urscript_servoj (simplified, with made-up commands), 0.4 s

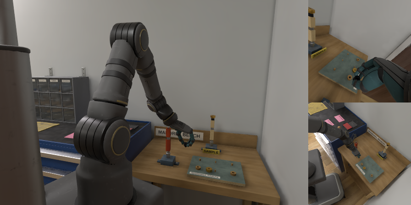R joints -6 20 8 119 -61 48 146, 484 -16 909, 28 4 -96, 14 -99 0, 10, tips 13 28 104, 20 50 105, 5 52 105. Torso joints 540. Base. Camera -221 -335 1217, 81 56 -17, 56 -83 0
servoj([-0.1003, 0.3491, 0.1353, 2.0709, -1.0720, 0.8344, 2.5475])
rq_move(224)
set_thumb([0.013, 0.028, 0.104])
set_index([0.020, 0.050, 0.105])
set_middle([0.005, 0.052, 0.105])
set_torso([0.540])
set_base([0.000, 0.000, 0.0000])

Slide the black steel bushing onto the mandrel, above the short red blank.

servoj([-0.1807, 0.2283, 0.2405, 1.9476, -0.8959, 1.0352, 2.3474])
rq_move(255)
set_thumb([0.014, 0.036, 0.102])
set_index([0.019, 0.046, 0.104])
set_middle([0.005, 0.047, 0.103])
